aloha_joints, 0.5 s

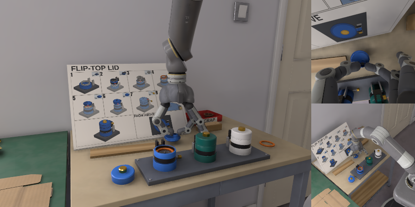R joints -11 46 -28 92 12 57 72, 654 -91 38, 0 0 -100, -42 -91 0, 10, tips 0 -18 158, 30 100 174, 0 15 160, -30 98 175. Torso joints 659. Base. Camera 93 319 303, 84 -50 -22, -51 -86 0
[-0.194, 0.808, -0.489, 1.599, 0.202, 0.994, 1.259, 0.06, 0.000, -0.018, 0.158, 0.030, 0.100, 0.174, 0.000, 0.015, 0.160, -0.030, 0.098, 0.175, 0.659, 0.000, 0.000, 0.000]

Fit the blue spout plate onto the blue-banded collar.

[-0.378, 0.609, -0.611, 1.759, 0.138, 1.066, 1.488, 0.00, 0.000, -0.010, 0.154, 0.030, 0.094, 0.176, 0.000, 0.003, 0.154, -0.030, 0.096, 0.176, 0.659, 0.000, 0.000, 0.000]
